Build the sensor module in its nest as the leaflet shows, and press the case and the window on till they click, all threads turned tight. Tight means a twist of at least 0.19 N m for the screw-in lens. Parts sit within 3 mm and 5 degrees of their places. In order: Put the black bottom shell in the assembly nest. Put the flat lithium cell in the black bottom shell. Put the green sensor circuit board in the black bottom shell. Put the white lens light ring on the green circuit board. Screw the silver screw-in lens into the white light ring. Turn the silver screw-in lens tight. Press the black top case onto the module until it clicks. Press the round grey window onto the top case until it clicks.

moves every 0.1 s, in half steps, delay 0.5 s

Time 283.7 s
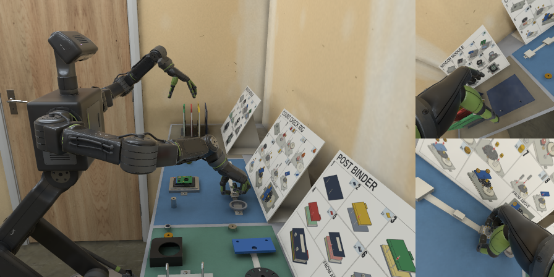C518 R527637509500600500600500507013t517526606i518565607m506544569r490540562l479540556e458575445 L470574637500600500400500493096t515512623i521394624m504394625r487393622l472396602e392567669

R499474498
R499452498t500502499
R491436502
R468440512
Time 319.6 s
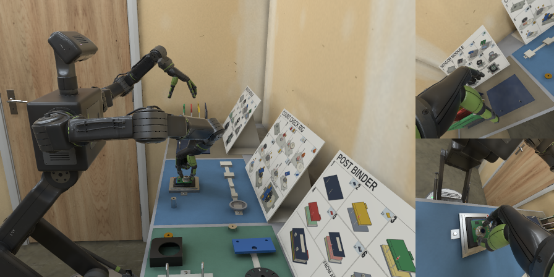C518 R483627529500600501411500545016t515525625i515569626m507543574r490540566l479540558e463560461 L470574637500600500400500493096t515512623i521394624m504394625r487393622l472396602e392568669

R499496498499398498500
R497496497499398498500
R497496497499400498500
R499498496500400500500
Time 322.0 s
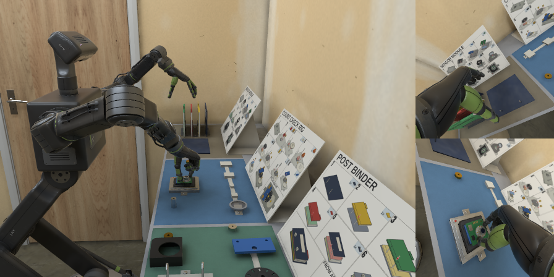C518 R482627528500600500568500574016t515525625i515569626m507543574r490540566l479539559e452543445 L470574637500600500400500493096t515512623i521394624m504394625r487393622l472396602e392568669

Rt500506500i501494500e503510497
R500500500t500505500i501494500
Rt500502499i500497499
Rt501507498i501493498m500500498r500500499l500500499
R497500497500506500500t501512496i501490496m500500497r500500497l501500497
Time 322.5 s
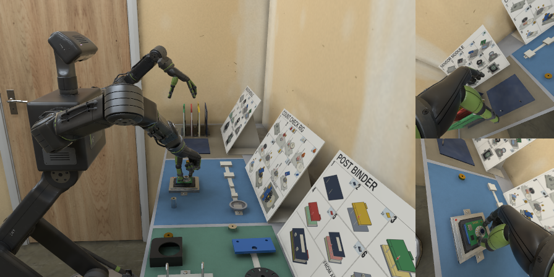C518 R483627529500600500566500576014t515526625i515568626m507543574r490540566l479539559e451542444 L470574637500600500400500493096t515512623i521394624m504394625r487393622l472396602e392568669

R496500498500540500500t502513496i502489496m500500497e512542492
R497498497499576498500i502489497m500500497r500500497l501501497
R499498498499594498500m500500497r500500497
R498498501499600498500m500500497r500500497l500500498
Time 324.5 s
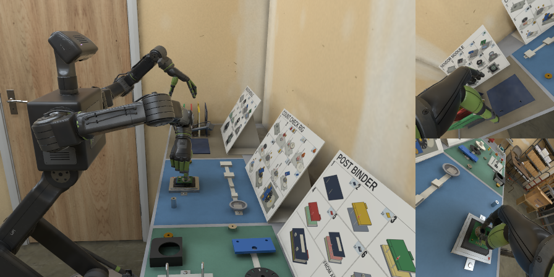C518 R482628529500600500486500401007t515532624i516562626m507545563r490542556l478542551e465555487 L470574637500600500400500493096t515512623i521394624m504394625r487393622l472396602e392568669

R500500497502600499500
R499500498502600499500
R499500498500600500500
R499500498500602500500
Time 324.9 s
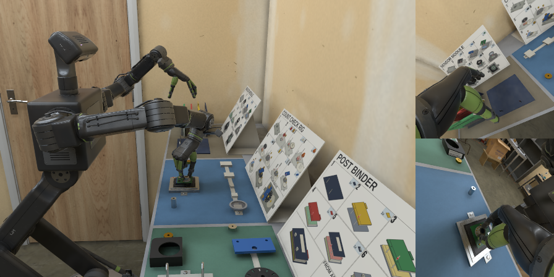C518 R482628529500600500422500438007t515532624i516563626m507545563r490542556l478542551e466561486 L470574637500600500400500493096t515512623i521394624m504394625r487393622l472396602e392568669

R499500496502602499500e476478412
R498500494502596499500
R495500494500562500500t506510497r500501500
R495500494500522500500t506508498i501492497
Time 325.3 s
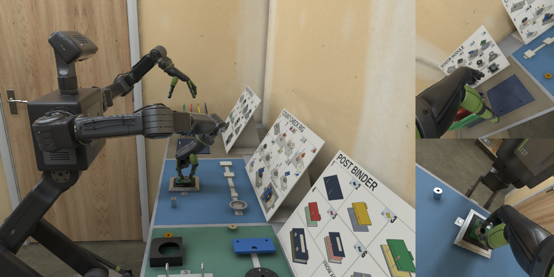C518 R483628529500600500400500508007t514532624i516562626m507545563r490542556l478542551e466562473 L470574637500600500400500493096t515512623i521394624m504394625r487393622l472396602e392567669

Rt503502499i500498499
Rt501498500i500502500r500499500
Rt501496500i500504500
Rt501495500i500506500
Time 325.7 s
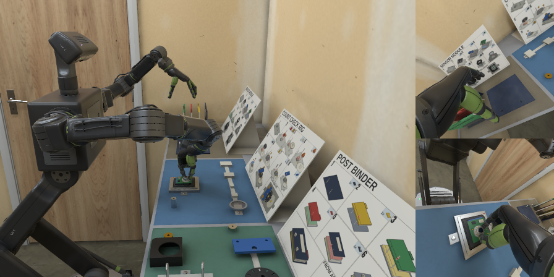C518 R483628530500600500433500574004t512534624i516560625m507545563r490542556l478542551e461558456 L470575637500600500400500493096t515512623i521394624m504394625r487393622l472396602e392568669

Rt502493501i499507501m500500502r500498503l500499501
Rt502494501m500499506r500499506l501498505
Rt502497501i499502500r500499506l501497505
Rm499500506r500500503l501498505
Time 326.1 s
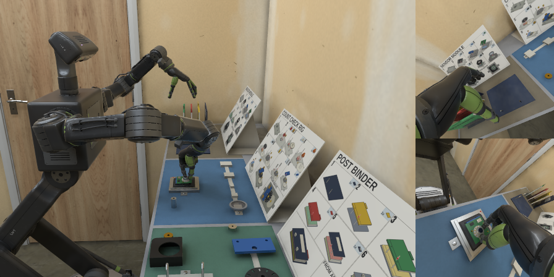C518 R483627529499600500441499581005t511533623i516561625m507545563r490543556l478542550e460557453 L470574637500600500400500493096t515512623i521394624m504394625r487393622l472396602e392568669

Rm499500503r500500502l500500503
R497498497502496499500r500500502l500500503
R497498497500464500500m500500502
R499498498500424500500m500500502r500500502l500500502
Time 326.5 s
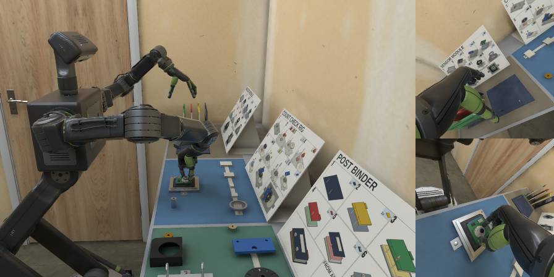C518 R483628529500600500440500580016t513526624i515569626m507545565r490540559l478541552e460557453 L470574637500600500400500493096t515512623i521394624m504394625r487393622l472396602e392568669

R498498501500404500500m500500502r500500502
R498498501500398500500m500500502
R497496500500398500500m500500502
R496496498500400500500
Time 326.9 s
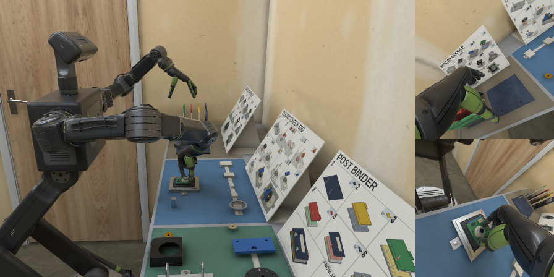C518 R483628529500600500439500580017t514525625i515569625m506544570r490540563l479539558e460557453 L470574637500600500400500493096t515512623i521394624m504394625r487393622l472396602e392568669

R496498495500400500500
R497498497499398498500
R497498497499398498500e498482555
R499496498497398500500
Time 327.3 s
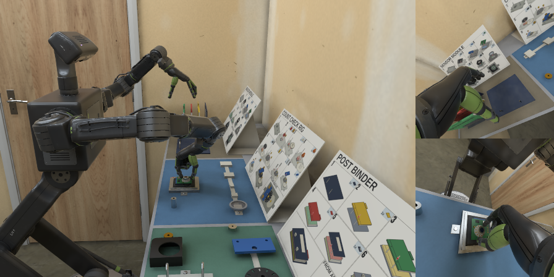C518 R483628529500600500404500527017t514525625i515569625m506544573r490540566l478539560e465562468 L470574637500600500400500493096t515512623i521394624m504394625r487393622l472396602e392568669

R497496497497400500500
R497498497500400500500
R497498497500400500500
R499498496500400500500
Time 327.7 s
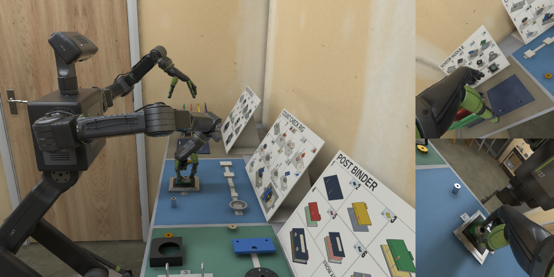C518 R483628529500600501411501454017t514525625i515569625m506544574r490540566l478539560e466562483 L470574637500600500400500493096t515512623i521394624m504394625r487393622l472396602e392568669

R499498498500400500500
R499498498500402500500e492466473
R497496497500402500500
R499496496500400500500
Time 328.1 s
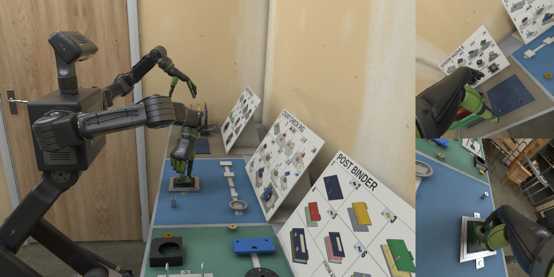C518 R482628529500600500468500405017t514525625i515569625m506544574r490540566l478539560e465557488 L470574637500600500400500493096t515512623i521394624m504394625r487393622l472396602e392568669

R499498496501400502500
R497500497501402502500
R499498498500402500500
R499498498500400500500e478490416
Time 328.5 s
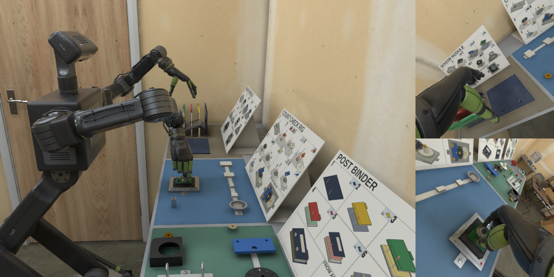C518 R483628529500600500541500409017t514525625i515569625m506544574r490540566l478539560e464550483 L470574637500600500400500493096t515512623i521394624m504394625r487393622l472396602e392568669

R499498498501400502500
R500498497503406500500
R500498497502438499500
R500496497502476499500
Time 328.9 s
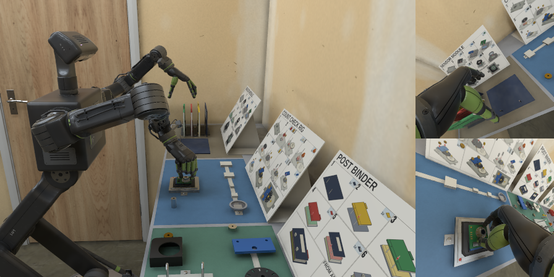C518 R483628529500600500592500462017t514525625i515569625m506544574r490540566l478539560e461545469 L470574637500600500400500493096t515512623i521394624m504394625r487393622l472396602e392568669

hold
hold
R497482497
R496468495
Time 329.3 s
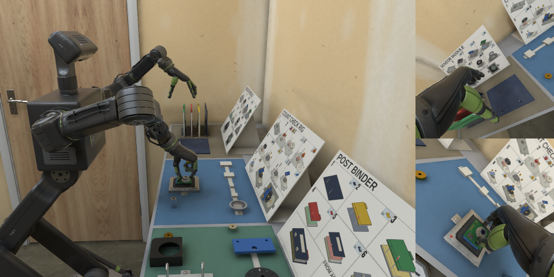C518 R483628529500600500594500534017t514525625i515569625m506544574r490540566l478539560e456545451 L470574637500600500400500493096t515512623i521394624m504394625r487393622l472396602e392567669

R496476498
hold
R499498498
hold
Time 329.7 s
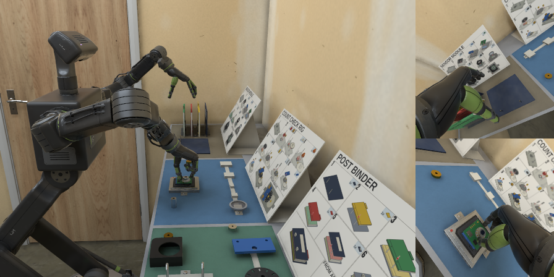C518 R483627529500600500590500544017t514525625i515569625m506544574r490540566l478539560e455545448 L470574637500600500400500493096t515512623i521394624m504394625r487393622l472396602e392567669

hold
Rt501496501i500505502m500500505
Rt500485502i501517503m499502521
Rt500473501i504527501m498523542
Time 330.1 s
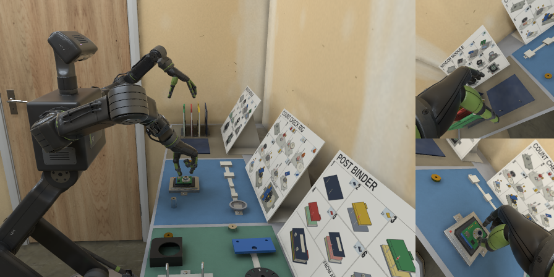C518 R482623529500600500590500544017t514525625i515569625m506544574r490540566l478539560e453543448 L470574637500600500400500493096t515512623i521394624m504394625r487393622l472396602e392567669

Rt500469498i508528497m497555544
Rt501478496i506519496m501553527
Ri505509497m502538507
Ri502503499m502516500
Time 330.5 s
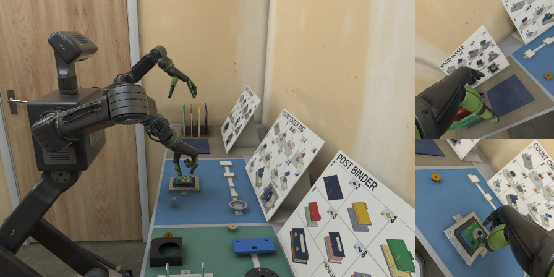C518 R482623529500600500590500544021t515522625i515573627m506543577r490540566l478539560e453542448 L470574637500600500400500493096t515512623i521394624m504394625r487393622l472396602e392567669

hold
hold
hold
hold
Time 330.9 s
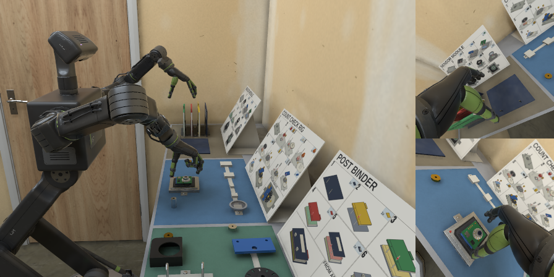C518 R482623529500600500590500544095t515490624i522604625m505596626r490540566l478539560e453542448 L470574637500600500400500493096t515512623i521394624m504394625r487393622l472396602e392567669

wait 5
Lt509495502i500496498m500499500
Lt540471500i502488494m500489498r500496499l500499499
Lt558440485i504472483m500473493r498485494l497496497
Lt546417465i505465474m500466486r497477489l493488491
Lt504414453i504472477m500473485r496474484l490482485
Lt481442466i502487487m500485489l491485485
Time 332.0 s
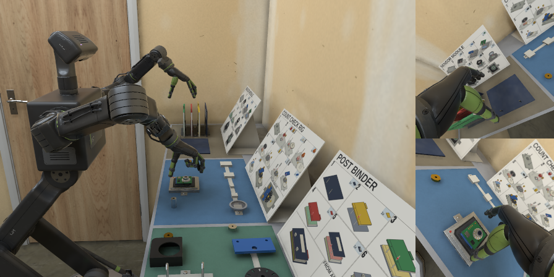C518 R482623529500600500590500544096t516488623i524606624m506606626r490540566l478539560e453542448 L470574637500600500400500493096t515512623i521394624m504394625r487393622l472396602e392567669

Lt483475485m500491492l494490489
Lt490494498i498505505m500498498l498497496
Lt496508507i493527520m500529516r500513509l499500500
Lt491522512i491559527m500576513r502556516l503530517
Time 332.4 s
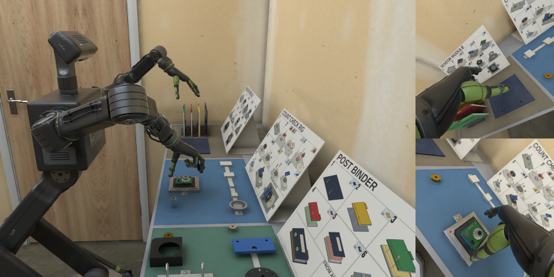C518 R482623529500600500590500544096t516488623i524606624m506606626r490540566l478539560e453542448 L470574637500600500400500493071t576455609i524370611m504367618r486378616l469393600e392567669

Lt482536510i494574517m502596475r506590489l511568508
Lt471543499i498556504m502569455r506576455l516576476
Lt474533493i500530497m502527462r507538452l512548459
Lt483521494r502508474l507514469
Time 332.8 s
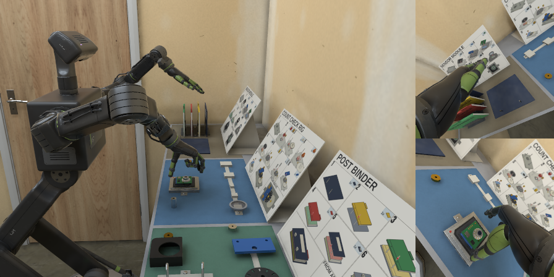C518 R482623529500600500590500544096t516488623i524606624m506606626r490540566l478539560e453542448 L470574637500600500400500493028t561400576i526361602m504351606r483361604l461378586e392567669

Lt492507496i500504499m501501494l503501489
Lt496504498i500504499m500500495r500500495l501500495
Li500505499l501500496
R497498497500498500500t499511501i500492501m500495499 L498498494
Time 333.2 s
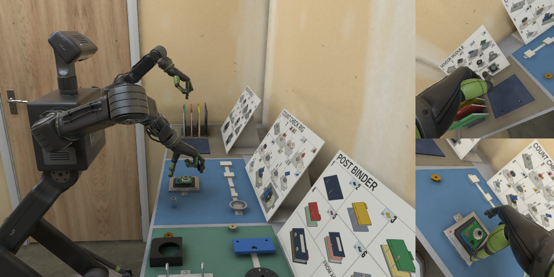C518 R482623529500600500590500544096t516488623i524606624m506606626r490540566l478539560e453542448 L470574637500600500400500493000t540433588i517437628m505452593r488452596l470448594e392567669

R497502497502490496500t499517501i500485501m500489499 L499504480500506497500l500500499
R497504497505482493500t500515501i500486501m500489500 L500514460501516492500
R496506495505478493500t500513500i500489500m500487500e492508478 L502526435499526487500
R496504495505478493500t500514500i500489500m500488500 L502538414498534483500
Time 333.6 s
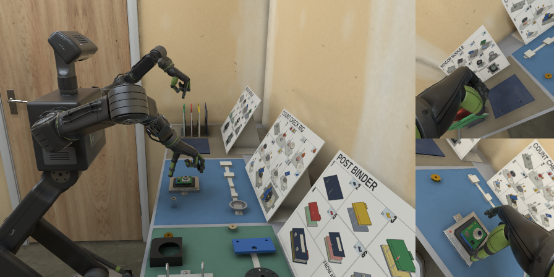C518 R482623529500600500590500544096t516488623i524606624m506606626r490540566l478539560e453542448 L470574637500600500400500493000t523454581i517448626m506457576r490460569l478462563e392567669

Rt500514500i500490500m500488500 L504544404497540479500
R497498500502496499500t500512500i500489500m500488500 L504544401494542478500
Rt500509500i500488500m500488500 L504544398493542480500
Rt500501500i500494500m501489500 L504546398493542480500
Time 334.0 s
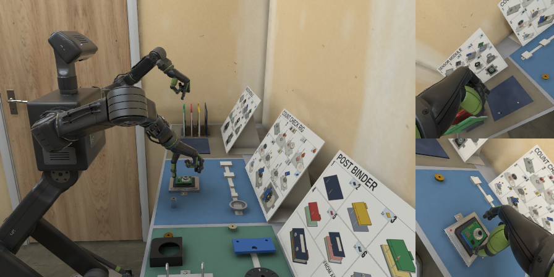C518 R482624529503600501586497550076t515503624i524592626m506596625r490540566l478539560e453544445 L471576633503600500400503499000t521455581i517452625m506457574r490460566l478462560e391568669

Rt500502500i500495500m501495500 L506546400490542479500
Rt500499500m501500500 L506546400489542481500
Rt501506499i500495499m500499499r500500499l501500499 L506546400487542482500e537518494
Rt500501500i500498500m499498500r499500500l501500500 L506548400486542483500e547518491
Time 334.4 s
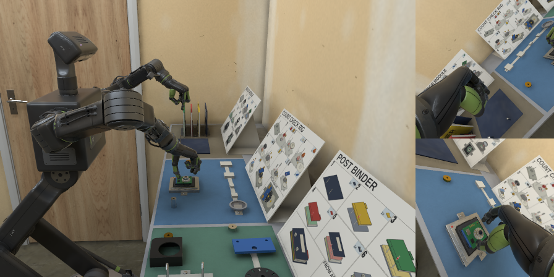C518 R482624528505600504581493559046t515519624i524579626m506581625r490540566l478539560e452545443 L472585613516599496405517526000t521455581i517452625m506457574r490460566l478461560e389570669

Rt500505499i500498499m499496499r500500499l500500499 L507546401486540483500e557532483
Rt500499500i500502500m500499500r500500501l500500501 L508546403484540485500e562538480
R499498498 L508548403483542486500e569542469
Rm500501501 L508548403483540486500e570548465
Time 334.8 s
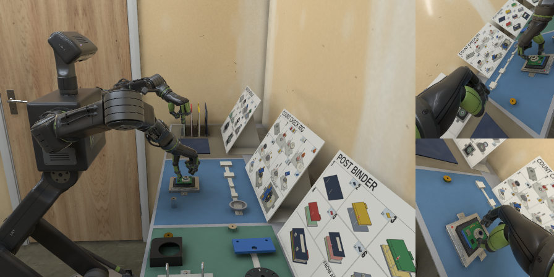C518 R482624529505600504581493559034t515522624i524570626m507572625r490540566l478539560e452545443 L474595592527595483421532552000t521455581i517452625m506457574r490460566l478461560e394573668

L511546406482536489500e570552458
L513548414486530493500e563566451
L512540431490520495500e549560452
L508532448495512497500e532544464
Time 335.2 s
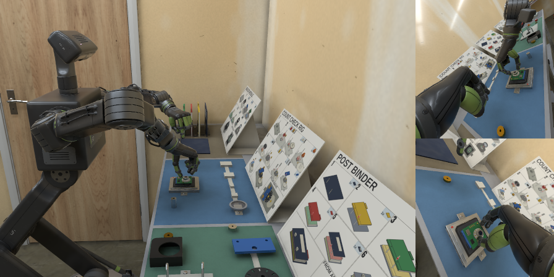C518 R482624529506600504581493559028t515526624i524568625m506569624r490540565l479539559e452545443 L476606570529589464444546569000t521455581i517452625m506457574r490460566l478461560e406579665

L507528459497508497500e526530469
L507528462497504497500
L510528465
L508526469500500500500
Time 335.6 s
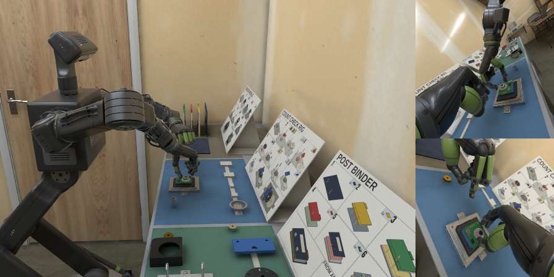C518 R482625528505600504581493559031t515524624i524570625m506570625r490540566l479539560e452545443 L479616549522581446468558575000t521455581i517452625m506457574r490460566l478461560e421591656

L503520479
L499514487m501499502
Ri502503501
Lm500498502
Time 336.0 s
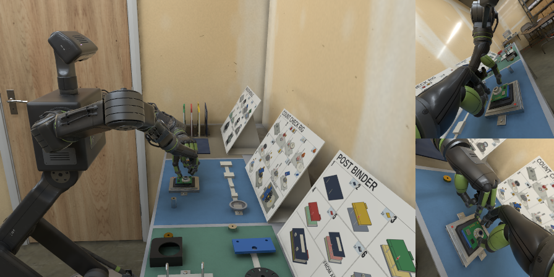C518 R482624528506600504581493559031t515524624i523570625m506570625r490540566l479539560e452545443 L481623539520579442474562575000t521455581i517452625m506457574r490460566l478461560e427599649

Ri503503501 L499512493
R492486515500502494500i503503500 L497510497501494502500m500497502
R493486517500510494500 L492508499496486501500m500497503e497492508
R493488514499514496500i503502500 L487504501492484499500e481520506
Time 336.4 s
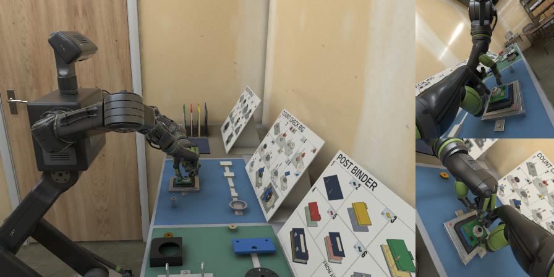C518 R483626526504600504582494557030t515524624i522568625m506570625r490540566l479539560e451546442 L482625536522577440475563573000t521455581i517452625m506458573r490460566l478461560e428602646

R495492510497518497500i502501500 L489500499490482498500e459566493
R495496507497520497500 L490498501490478495500e443594480
R498498504497518497500i500499500 L492502497490474495500e433608463
Ri499498500 L495508491490472495500m500501499e426614442
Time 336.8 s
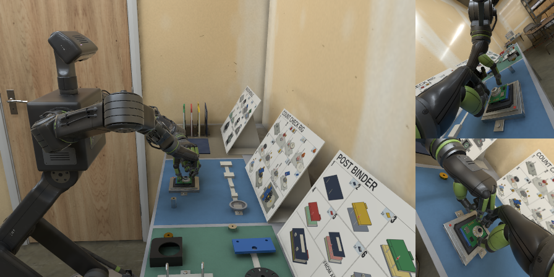C518 R483626527504600505584494554031t515524624i523569626m506570625r490540566l479539560e452546442 L482625536524576440474565572000t521455581i517452625m506457573r490460566l478461560e428601647

R499498498500502500500i498498500 L498510494493476495500e437590443
L499504498497486497500e467544471
R499498498
L499498498m500501500
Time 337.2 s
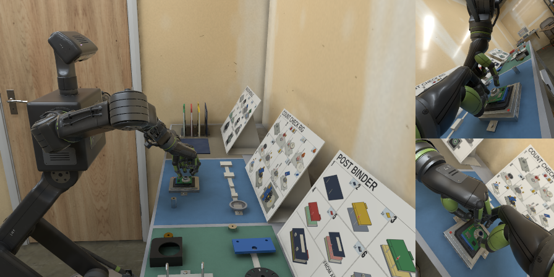C518 R482625529506600504590493543032t515524624i526572626m506570625r490540566l479539560e454546446 L480626536534571438466571562000t521455581i517452625m506455576r490460566l478461560e420613646

hold
hold
L497498500
R497498500
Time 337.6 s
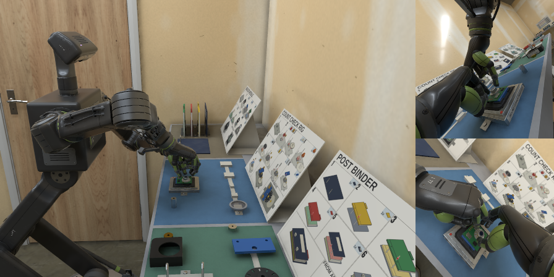C518 R482625529506600503592493539031t515524624i524570626m506570625r490540566l479539560e455546448 L480627535546567441458574552000t521455581i517452625m506456575r490460566l478461560e408631636

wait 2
R497506500 L500506503
R496514498 L501514504
R496516498 L500520503
R496512498 L498518501
R497506500 L497510500
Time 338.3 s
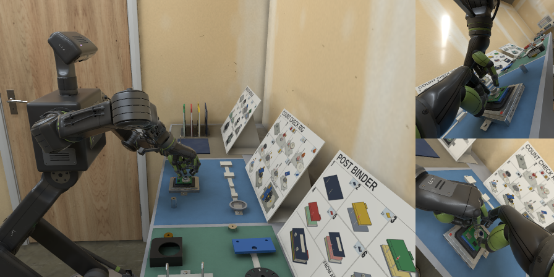C518 R482625529506600503592493539031t515524624i524570626m506570625r490540566l479539560e455546448 L480627535546567441458574552000t521455581i517452625m507457575r490460566l478461560e407631636

Rt500505501i500494500m500494500 Li500502500
Rt500510501m500489500
Ri500494500m500494500
Rt501507500i500494500m500495500
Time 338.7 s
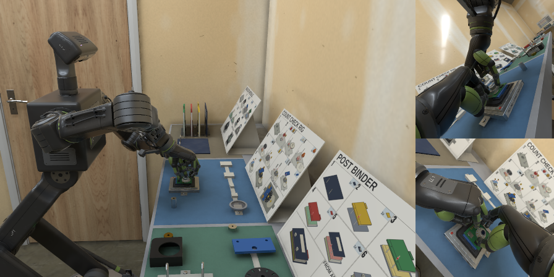C518 R482627529506600503592493539031t515524624i524570626m506570625r490540566l479539560e455548448 L481630536546567441459575552000t521455581i517452625m507457575r490460566l478461560e407631637

Rt501506498i500496499m500496498r500500499l500500499
Rt502518494i499492497m500490496r500500497l500500497
Rt503528488i498489495m499485492 Li500502499
Rr500500497l501500497
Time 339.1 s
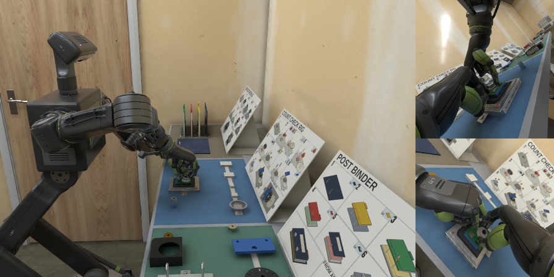C518 R482627529506600503592493539024t514526625i524565626m506564626r490540566l479539560e456548448 L480631536546566441459575552000t521455581i517451625m507457575r490460566l478461560e406631637

R500502500500502500500t502527489i498491497m499482492r500500497l501501497
R502502499500510500500t503528488m500481491r500500497 Li500502499
R502500499500520500500r500500497l500500498
R502502499500526500500t503526489m499482492r500500497l500500498
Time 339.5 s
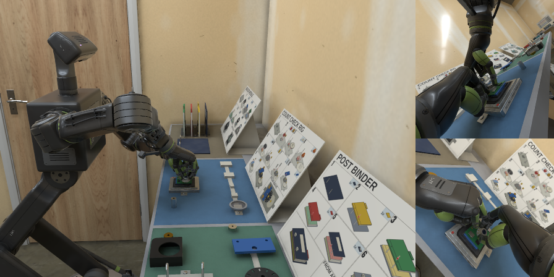C518 R482628529506600503592493539014t515532625i523559625m506563626r490540565l479539559e456548448 L480631536546566441459575552000t521455581i517451625m507457575r490460566l478461560e406631637

R502502499500526500500t503524491i499494497m498484493l500500498
R500502497500526500500t504522492i499495498m499485494r500501498l500501498
R502502496498528501500t505520493i500497499r500501498l500501498 Li500501500
R502502496498528501500m499486494e510496533
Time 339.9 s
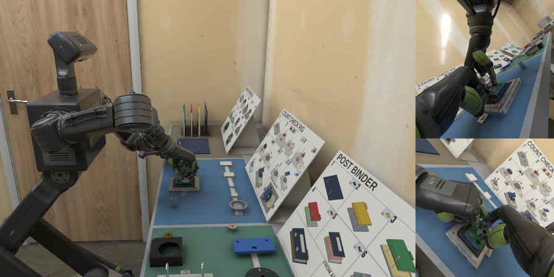C518 R482628529507600503593493536012t515533624i523556624m506563626r490540561l479540555e456548449 L480631536546566441459575552000t521456580i517452624m507457575r490460566l478461560e406631637

R502502496500528500500t506519493i499498499r499501499l500501499 Li500501500
R500502494500526500500t506518494
R500502494498528501500t507517494m499486494r500502499
R500502494498528501500t505518493m499484492 Li501504499
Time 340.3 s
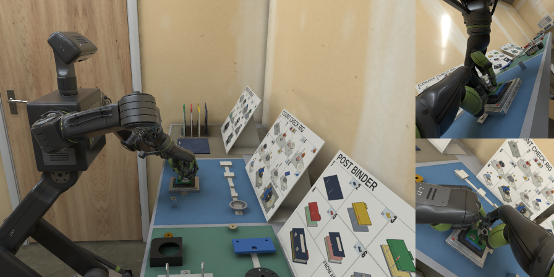C518 R482628530507600502598492519011t512533624i523555623m506564626r490540558l479540553e458549454 L481631536546566441459575552000t521456580i517452624m507457575r490460566l478461560e406631637

R499502493500528500500t506520493i500497499m499483492
R499502493500528500500t506522492i500496499m499482491
R499502493498528501500t505524491i499495499m499480491 Li500504498
R499502493498526501500i499496499
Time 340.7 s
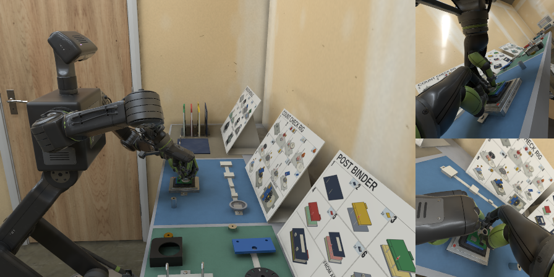C518 R482628530508600501600492500011t513534624i523556624m506564626r490542557l478542551e460549460 L481631536546566441459575552000t521456580i517450625m507457575r490460566l478461560e406631637

R499502493500526500500t504518494i499498499m499484493
Rt502506498i500500499m500495498 Li500502499
Rt501499500i500502500m500501500
R498502491498504501500t501497500i500504501m500503500
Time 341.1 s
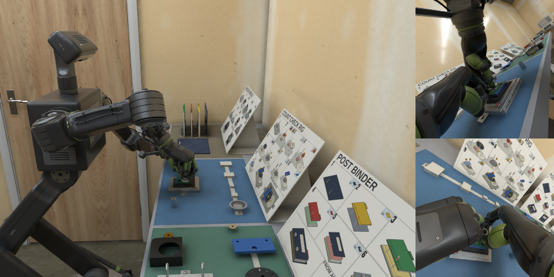C518 R482628530507600499598493480010t514534624i523555623m506564626r490543556l478542551e462549466 L481631536546566441459575552000t521456580i517451625m507457575r490460566l478461560e406631637

Rt501495500i500505501m500505500
Rt500491500i500512501m500506499r500498504l501498502 Li500501499
Rt500490501i500513501m500503499r500499504l500499503
Rt500490501r500498507l500498506
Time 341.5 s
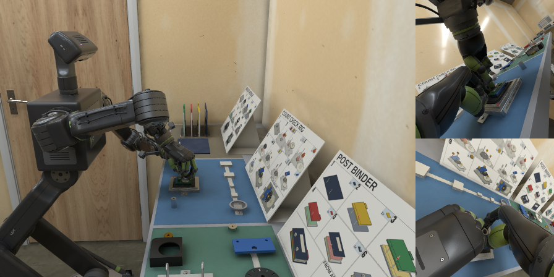C518 R482628530507600498594493466010t514534624i523554623m507565627r490543556l478542551e463550470 L481631536546566441459575552000t521456580i517452624m507457575r490460566l478461560e406631637

R497498500500496500500i500503500
R496494498500486500500t500491501i500499500r499500503l500500502
R494490500501474502500r500500502l501500502 Li500500499
R495490497501462502500t499492501r500500502 Li500499500
